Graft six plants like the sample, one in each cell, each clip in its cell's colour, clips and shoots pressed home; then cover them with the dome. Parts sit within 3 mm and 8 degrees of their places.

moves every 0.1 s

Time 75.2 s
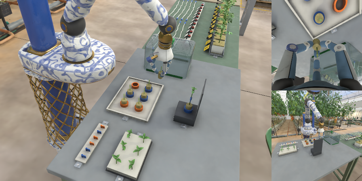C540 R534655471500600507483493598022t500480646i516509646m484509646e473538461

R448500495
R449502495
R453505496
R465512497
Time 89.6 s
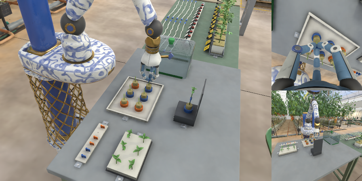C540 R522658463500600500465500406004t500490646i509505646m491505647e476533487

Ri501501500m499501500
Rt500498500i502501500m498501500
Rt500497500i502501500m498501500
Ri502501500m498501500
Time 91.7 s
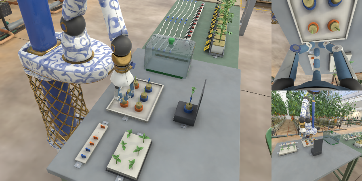C540 R490657423500600501558500419012t500486647i512507646m488507647e462530464

R469507461499473500500
R470507462499473500500
R471507463500474500500
R474507468500477500500
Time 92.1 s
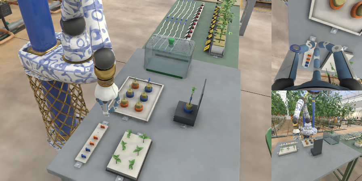C540 R476661406501600501585500448012t500486647i512507646m488507647e456534452

R478508474499481500500
R486508483499486500500
R493508491500491500500
R497505496500496501500
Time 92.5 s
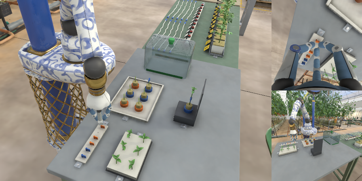C540 R471664400501600501593500464012t500486647i512507646m488507647e452537445

hold
R500499500499500500500
hold
hold
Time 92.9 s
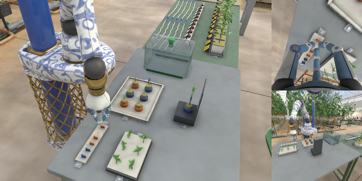C540 R471664399500600500594500465012t500486647i512507646m488507647e452537445

R500507501
R500514501
R500516500
R500516500500499500500
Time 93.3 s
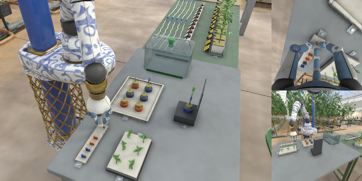C540 R471670400500600500594500465012t500486647i512507646m488507647e453540442

R500512501
R500508500t500503500i498499500m503499500
Rt500505500i496497500m504497500
R500501500t500505500m505497500
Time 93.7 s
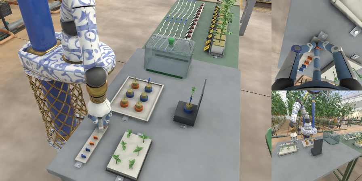C540 R471673400500600500594500466006t500489647i510506647m490506647e454542439

Rt500505500i496497500m505497500
Rt500502499i498499499m502499499
Rt500504497i494497496m506497496
R500499501500501500500t500505496i493496495m507496495
